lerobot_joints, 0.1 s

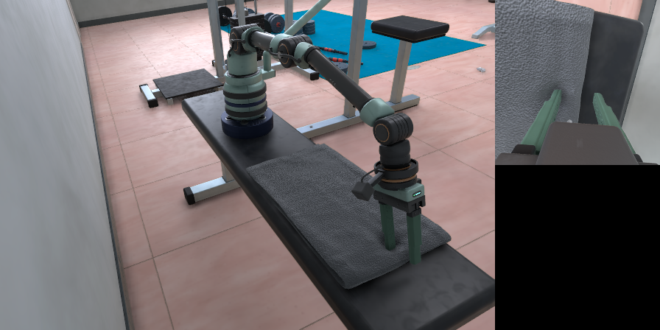R joints 4 80 27 56 -89, 663 -49 487, 30 -2 -95, 95 -8 30, 47. Camera 911 -482 989, -74 38 -56, 50 86 -8
{"j1.pos": 4.2, "j2.pos": 80.0, "j3.pos": 26.5, "j4.pos": 56.0, "j5.pos": -89.4, "grip.pos": 59}

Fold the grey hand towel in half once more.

{"j1.pos": 4.2, "j2.pos": 80.1, "j3.pos": 27.2, "j4.pos": 55.0, "j5.pos": -89.4, "grip.pos": 59}
